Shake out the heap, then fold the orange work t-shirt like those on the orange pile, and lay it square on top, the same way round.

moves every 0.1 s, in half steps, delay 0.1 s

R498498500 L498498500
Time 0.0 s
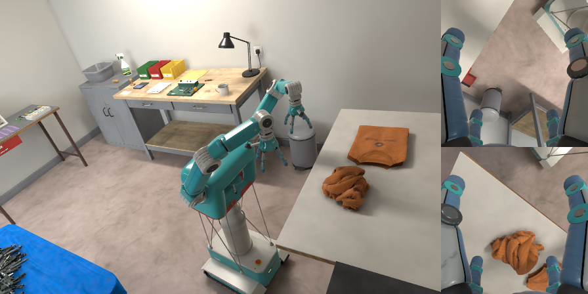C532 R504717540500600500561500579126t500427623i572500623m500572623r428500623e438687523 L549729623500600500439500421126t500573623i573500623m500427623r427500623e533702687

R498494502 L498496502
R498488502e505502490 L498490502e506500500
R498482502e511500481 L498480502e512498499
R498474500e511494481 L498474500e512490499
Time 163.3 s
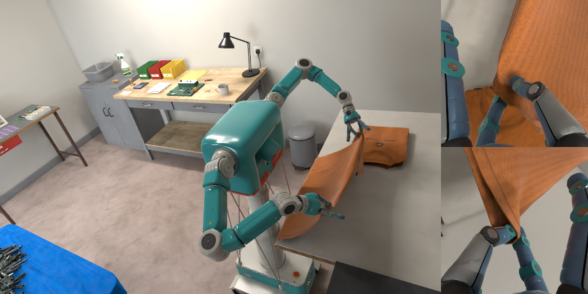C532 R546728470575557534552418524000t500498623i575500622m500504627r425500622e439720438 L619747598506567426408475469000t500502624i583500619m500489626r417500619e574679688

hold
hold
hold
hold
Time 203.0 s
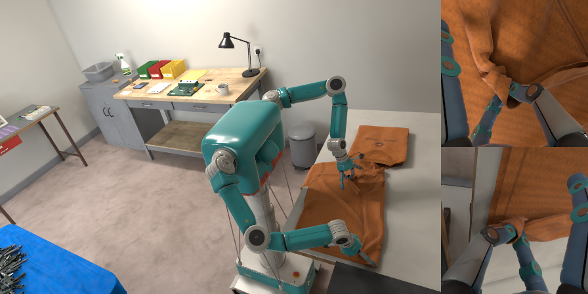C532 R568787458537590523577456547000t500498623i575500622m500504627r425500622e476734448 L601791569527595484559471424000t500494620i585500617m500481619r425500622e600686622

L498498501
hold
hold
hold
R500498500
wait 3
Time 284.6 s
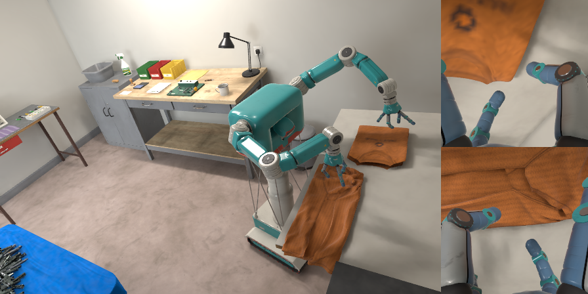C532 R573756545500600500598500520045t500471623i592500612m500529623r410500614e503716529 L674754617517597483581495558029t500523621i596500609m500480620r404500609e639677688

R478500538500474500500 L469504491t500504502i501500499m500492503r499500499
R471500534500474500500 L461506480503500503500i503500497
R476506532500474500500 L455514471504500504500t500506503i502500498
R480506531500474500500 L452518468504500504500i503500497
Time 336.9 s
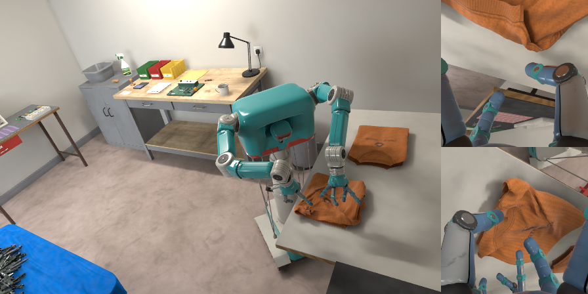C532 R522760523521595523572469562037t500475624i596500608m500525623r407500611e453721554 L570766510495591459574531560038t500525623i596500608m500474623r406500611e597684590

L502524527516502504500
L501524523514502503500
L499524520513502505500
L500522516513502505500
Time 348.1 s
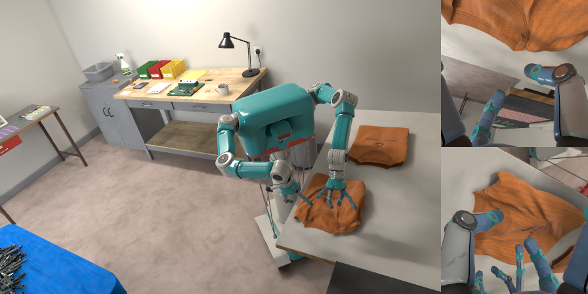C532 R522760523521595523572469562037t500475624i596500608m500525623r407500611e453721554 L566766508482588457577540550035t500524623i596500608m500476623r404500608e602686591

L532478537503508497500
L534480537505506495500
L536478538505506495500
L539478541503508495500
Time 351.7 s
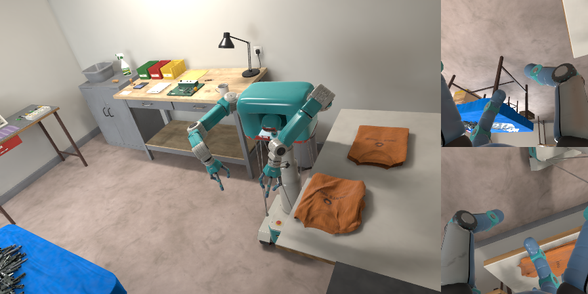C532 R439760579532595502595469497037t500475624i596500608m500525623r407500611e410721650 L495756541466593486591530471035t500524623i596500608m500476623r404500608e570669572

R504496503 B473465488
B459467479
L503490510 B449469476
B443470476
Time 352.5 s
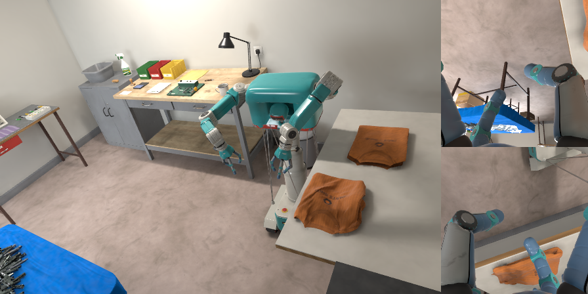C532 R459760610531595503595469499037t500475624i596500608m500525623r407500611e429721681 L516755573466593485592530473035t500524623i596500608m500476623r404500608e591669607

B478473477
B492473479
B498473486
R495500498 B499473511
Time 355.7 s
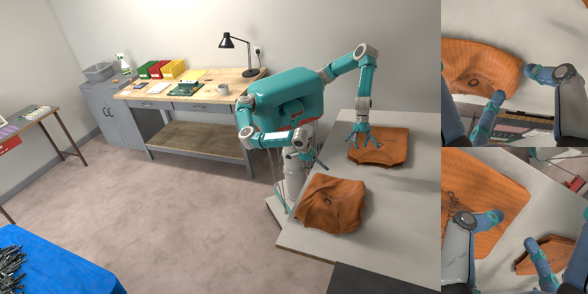C532 R553759575521595523569469565037t500475624i596500608m500525623r407500611e483721603 L620755587486593466585530544035t500524623i596500608m500476623r404500608e651668662

hold
hold
hold
hold
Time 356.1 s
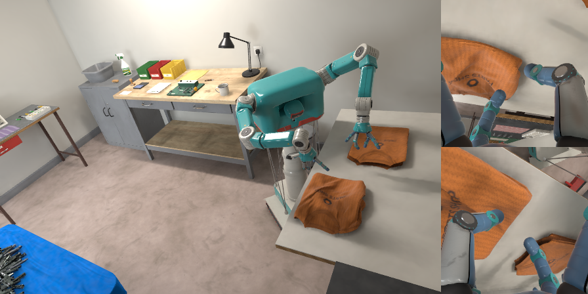C532 R553760574521595524569469565037t500475624i596500608m500525623r407500611e484721602 L621756587485593466585530544035t500524623i596500608m500476623r404500608e651669661

hold
R499498504t500499500m500501500 L498498499t500502501m500498500 B500500500
R502500507498498501500t500496500m500504500 L496500499t500505501m500496500
R504506507495496503500 L498508493502498501500t500504500
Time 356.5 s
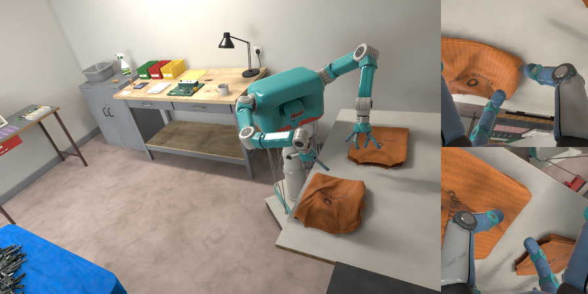C532 R554760574520595524569469565038t500474624i596500608m500526623r407500611e484721602 L621756586485593466585530544036t500525623i596500608m500475623r404500608e651669661

R506510508493496504500 L495512488502496501500
R509514511490496507500 L492516483502496501500
R512516516490494507500 L491520481502496501500
R514518516487492509500 L492524477502494501500
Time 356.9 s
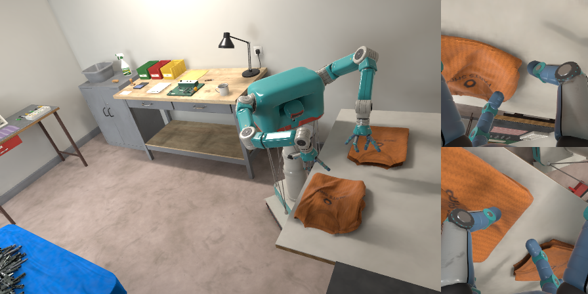C532 R555763576516597518568476569045t500471624i596500608m500529623r407500611e485722603 L620760583486593467584529547043t500528623i596500608m500472623r404500608e649673657

R513524518485492510500 L489528474503494503500
R515526519485490510500 L487532471503494503500
R517526521484490512500 L488532470504492501500
R517526521484490512500 L488534468504492501500
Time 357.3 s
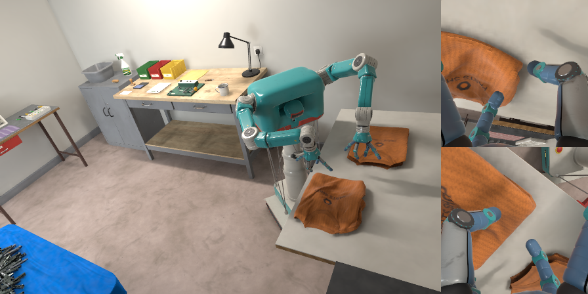C532 R558769579507599509565489576045t500471624i596500608m500529623r407500611e488723603 L617767577486594469581529551043t500528623i596500608m500472623r404500608e645681651

R517528521482490512500 L488534468504492501500
R519530522482490512500 L486534467502492501500
R519528522482490512500 L486532469502492501500
R515524521485490510500 L489530472503494503500
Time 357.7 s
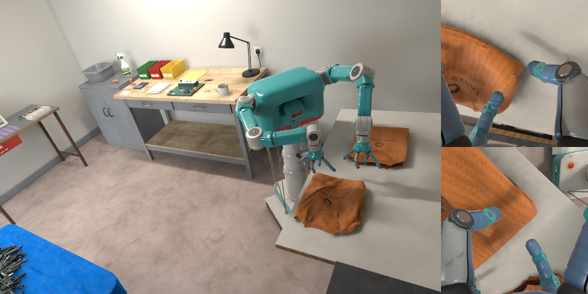C532 R562775583499600497560503580045t500471624i596500608m500529623r407500611e492724603 L615773570487595471578528556043t500528623i596500608m500472623r404500608e640689646

R513524520487490511500 L491530473503494503500
R513522518487492511500 L491526474502494501500
R512518516487494509500 L491522479502494501500
R509514513490494506500 L492518483502496501500
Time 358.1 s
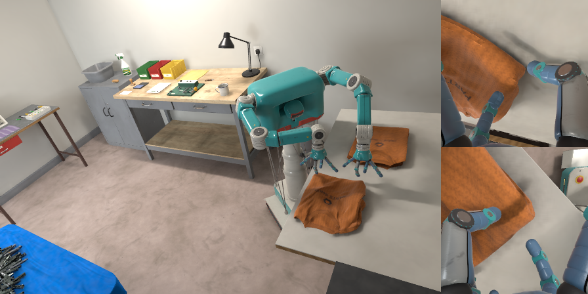C532 R565782587491598485552518583045t500471624i596500608m500529623r407500611e498726605 L613781563487595473575527561043t500528623i596500608m500472623r404500608e634702641

R507512510493496504500 L496514486
R506508508495496505500 L496508491500498500500
R502504507 L497504495
hold
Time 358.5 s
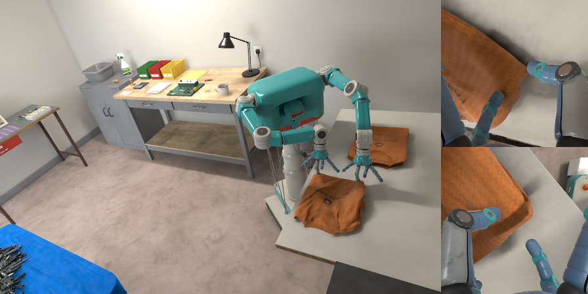C532 R566784588488597480549524584045t500471624i596500608m500529623r407500611e500727605 L612784560487596473573527562043t500528623i596500608m500472623r404500608e631707640

R499498502
hold
hold
R498506499 L500504500
R498516499 L499514498
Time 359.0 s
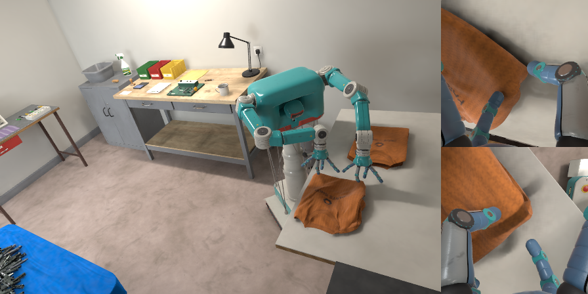C532 R566785588488597479549524584045t500471624i596500608m500529623r407500611e500727605 L612784560488596473573527563043t500528623i596500608m500472623r404500608e630708640

R496522499 L497518497
R497520497 L496516499
R499516498 L496512499
R498512499 L496510499
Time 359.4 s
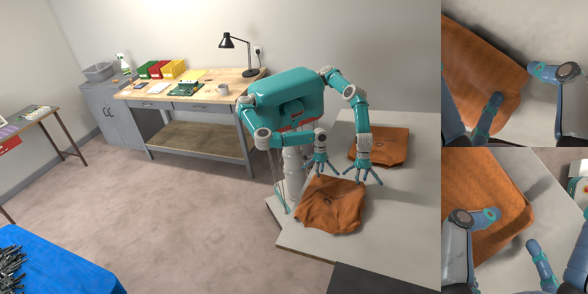C532 R566790587488597479549524584045t500471624i596500608m500529623r407500611e500730606 L611788559488596473573527562043t500528623i596500608m500472623r404500608e628713640

R498512499 L498510499
R498510499 L499508498
R498508499 L498508499
R498506499 L498508499500498500500
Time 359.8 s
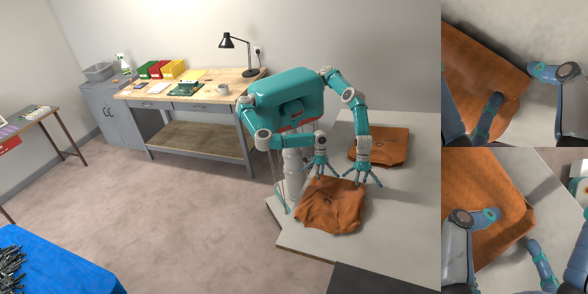C532 R566792587488597480549524584045t500471624i596500608m500529623r407500611e500731606 L611791558488596473573527562043t500528623i596500608m500472623r404500608e627716640

R498506499 L498506499
R498504499 L498504499
hold
hold
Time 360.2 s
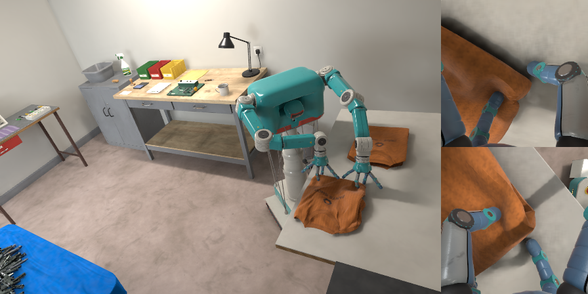C532 R565794587488597479549524584045t500471624i596500608m500529623r407500611e500732606 L611793557488596473573527563042t500528623i596500608m500472623r404500608e625718640

Rt500500499 Lm500499500
Lt500501501
R499498502t500505500m500495500 L499500502t500496501m500505500
Rt500504500 L499502502
R499500502t500504500m500495500 Lt500495500m500505500
Rt500505500m500495500 L499504502t500495500m500506500
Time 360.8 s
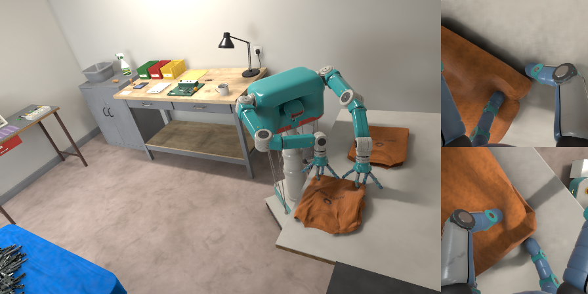C532 R565794587488597479549524584038t500474623i596500608m500526623r407500611e500732606 L611793557488596473573527563035t500523623i596500608m500475624r404500608e625719640

Rm500495500 Lt500495500m500506500
Rt500505500m500495500 Lt500496500m500506499
Rt500505500m500495500 Lt500496500m500507499
Rt500506500m500495500 Lt500496500
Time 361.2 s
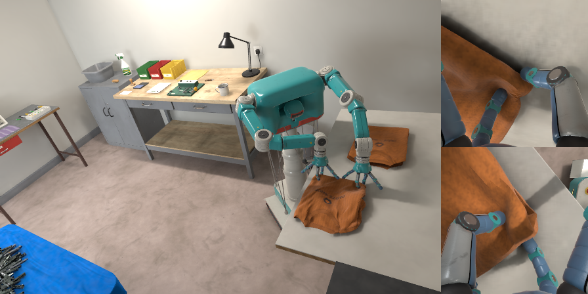C532 R565794587488597479549524584030t500478623i596500608m500521623r407500611e500732606 L611793557488596473573527563025t500518623i596500608m500479624r404500608e625719640

Rt500506500m500494500 Lt500496500m500506499
Rt500507499m500494499 Lt500496500m500506499
Rt500507499m500493499 Lt500495500m500507499
Rt500507499m500494499 Lt500495500
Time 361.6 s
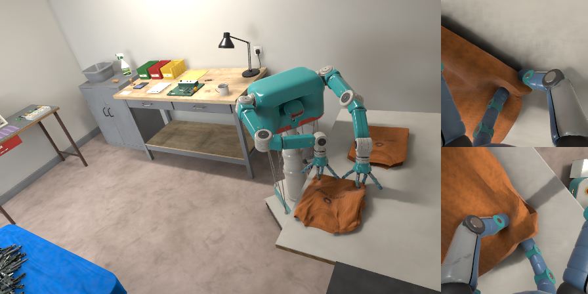C532 R565794587488597479549524584020t500483624i596500608m500516624r407500611e500732606 L610793557488595473573527563019t500514623i596500608m500482624r404500608e625719640

R500500500t500507499m500494500 Lt500494500m500502499
Rt500502499m500494500 Lt500494499
Rm500493499 Lt500493499
Rm500492499 Lt500493499
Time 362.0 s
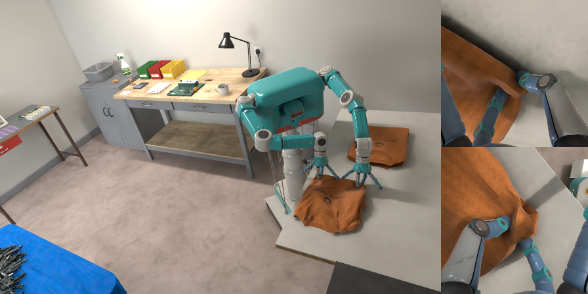C532 R565794587488597479549524584013t500486625i596500608m500512625r407500611e500732606 L611793557488595473573527563014t500508624i596500608m500481625r404500608e625719640

Rm500492499 Lt500494499
Rm500490501 Lt500493499
Rm500490500 Lt500493496i500500501m500512495
Rt500509496m500483493 Lt500483487i498500502m500529483r504500503
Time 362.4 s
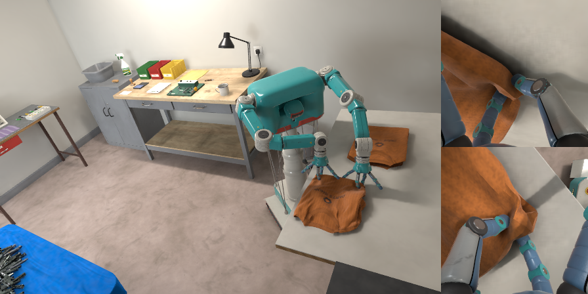C532 R565794587488597479549524584011t500484625i596500608m500508628r406500611e500732607 L611793557488595473573527563010t500503624i596500608m500480625r404500608e625719640

Rt500521488i496500503m500469476r500500499 Lt500475478i495500504m500541469r505500504
Rt500531479i495500504m500459458r502500502 Lt500474476i495500504m500542465r505500504
Rt500532476i495500504m500458453r504500503 Li495500504m500540466r505500504
Ri495500504m500458454r505500503 Li495500504r505500504
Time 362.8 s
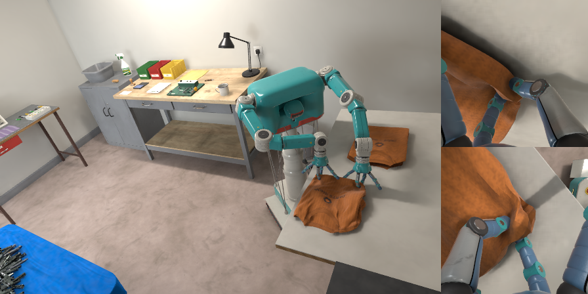C532 R565794587488597479549524584004t500487624i593500611m500504626r409500613e500732607 L610793557487595473573527563003t500500622i592500612m500484623r409500612e625719640

Ri495500504m500459455r504500503 Li495500504r506500504
Ri494500504r506500504 Li494500504r506500504
Ri494500504r506500504 Li494500504r506500504
Ri494500504r504500502 Li494500503r506500503
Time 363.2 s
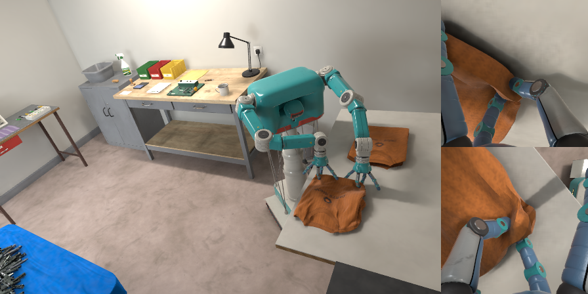C532 R565794587488597479549524584003t500487623i587500616m500504626r415500617e500732606 L610793557487595473573527563003t500500622i586500616m500484623r415500617e625719640

Ri494500503r503500502 Li494500503r506500503
Ri494500503r503500502 Li494500503r506500503
Ri494500503r503500502 Li495500503r505500502
Ri495500502r501500500 Li495500502
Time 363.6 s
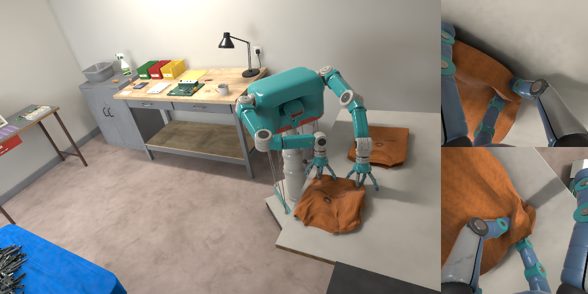C532 R565794587488597479549524584003t500487623i580500619m500504626r418500619e500732606 L610793557487595473573527563003t500500622i580500620m500484623r421500620e625719640

Lr502500501
Ri498500501
Rr503500501
Rr504500502
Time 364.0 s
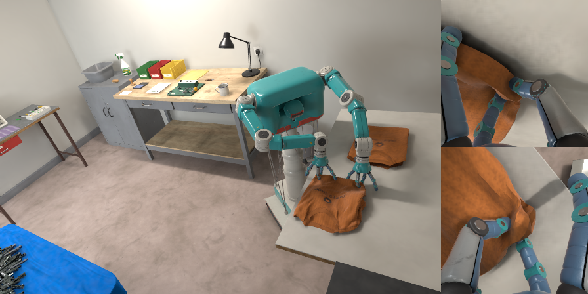C532 R565794587488597479549524584003t500487623i575500622m500504626r422500621e500732606 L610793557487595473573527563003t500500622i575500622m500484623r425500622e625719640

Rr504500502
Rr503500501
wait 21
Le504514499
hold
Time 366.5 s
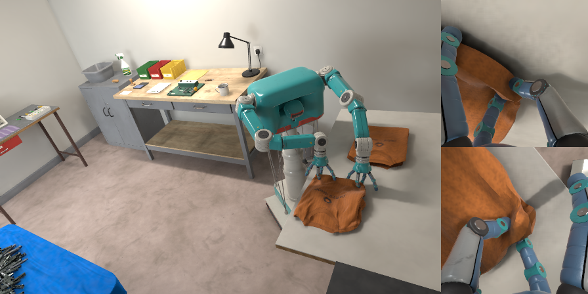C532 R565794587488597479549524584003t500487623i575500622m500504626r424500621e500732606 L610793557487595473573527563003t500500622i575500622m500484623r425500622e626720640

Le510520501
R499500502
Le510522503
L502498501
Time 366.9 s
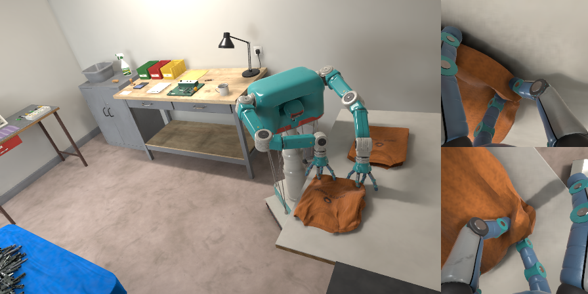C532 R565794587488597479549524584003t500487623i575500622m500504626r424500621e500732607 L610793557487595473573527563003t500500622i575500622m500484623r425500622e627722640

L504500501e504522501
Le505524504
Le503524503
Le499522504
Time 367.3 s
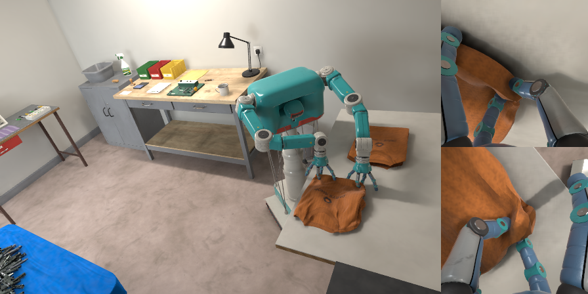C532 R565794587488597479549524584003t500487623i575500622m500504626r424500621e500732606 L610793557487595473573527562002t500500622i575500622m500484623r425500622e629727641

L503500503e499522502
Le499520502
Le498520501
Le495522503
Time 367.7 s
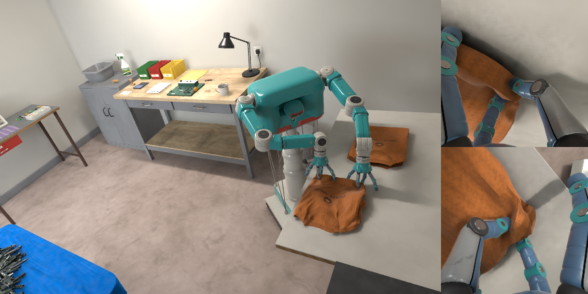C532 R565794587488597479549524584003t500487623i575500622m500504626r424500621e500732607 L610793557487595473573527562003t500500622i575500622m500484623r425500622e629730642

Le491520502
Le489520501
L503502503e487520501
Le489518501
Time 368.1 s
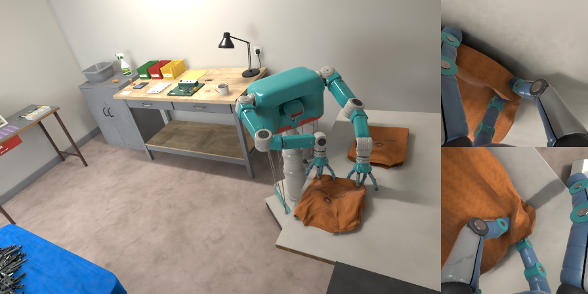C532 R565794587488597479549524584003t500487623i575500622m500504626r424500621e500732607 L610793557487595473573528562003t500500622i575500622m500484623r425500622e628735643

R499496502 L503498503e490516499
R501490502 L505490504e498510499
R501482502 L505484504e508504500
R503478505502500499500 L507480506e513504499
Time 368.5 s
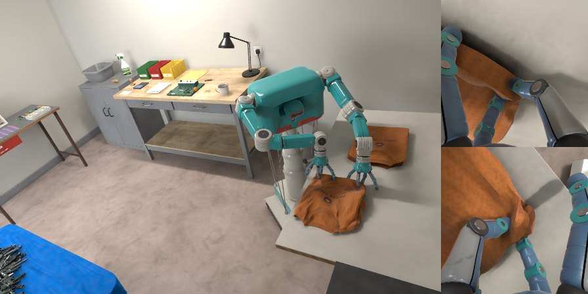C532 R566793587488597479549524584003t500488623i575500622m500504625r424500621e500731606 L611791557488595473573527562002t500500621i575500622m500484623r425500622e628737644

R505476505 L504478507e513506499
R507476506502500499500 L507474506
R506476508 L509474507
R508476509501500498500 L509474507
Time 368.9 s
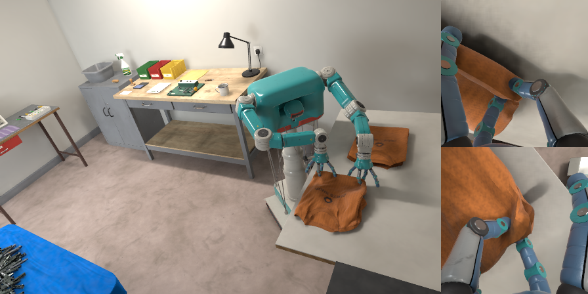C532 R567788588489598481549522584003t500488623i575500622m500504625r424500621e501729606 L612787559488595473573527562002t500500621i575500622m500484623r425500622e631738645

R508476509502500499500 L508474509
R508474509505500497500 L510474509
R511472512507500496500 L511472512501498498500
R513470512507500496500 L515470513499498498500
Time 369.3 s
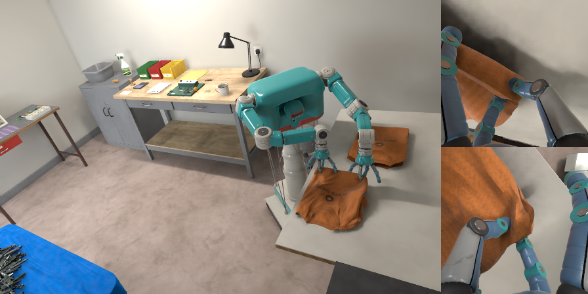C532 R569783590491598485550518585003t500488623i575500622m500504626r424500621e501727606 L614782560489596473573527563002t500500621i575500622m500484623r425500622e636738646

R517470515508500494500 L517470513497500497500
R518470516508500494500 L521470514
R518470516507500496500 L518468516499500498500
R518472516507500496500 L520470518
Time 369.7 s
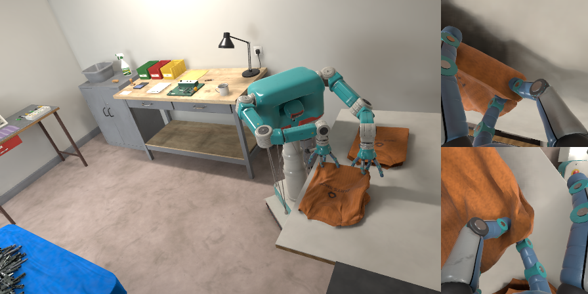C532 R573777593495599490550511586003t500488623i575500622m500504626r424500621e503725606 L618776563490595472574526563002t500500621i575500622m500484623r425500622e642739648

R522474517509500496500 L522472519499500498500
R522476517507500496500 L522476517
R522478517508500494500e514488502 L522478517497500497500
R522480519508500494500 L522480519495500496500
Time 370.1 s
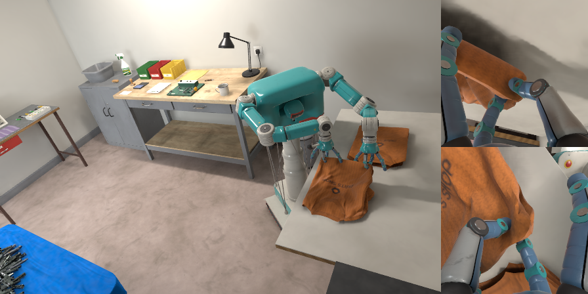C532 R578773596498600497551504586003t500488623i575500622m500504626r424500621e507723606 L623772567492595470574526562002t500500621i575500622m500484623r425500622e648739650

R522484519507500491500 L524482519495500496500
R524484519507500491500 L526484520497500495500
R524486519507500491500 L526484520497500495500
R526486520507500491500 L528484520495500495500
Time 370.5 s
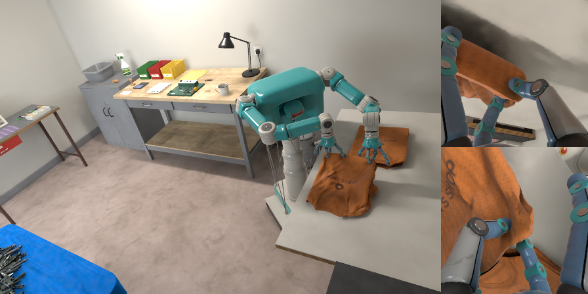C532 R583770600504600502551496586003t500488623i575500622m500505626r424500621e509723607 L628769571495594467575525561002t500500621i575500622m500484623r425500622e654740654

R527486522507500491500 L527486522495500495500
R527486522507500491500 L527486522495500495500
R527486522507500491500 L529486523495500496500
R527488522506500493500 L529486523495500496500
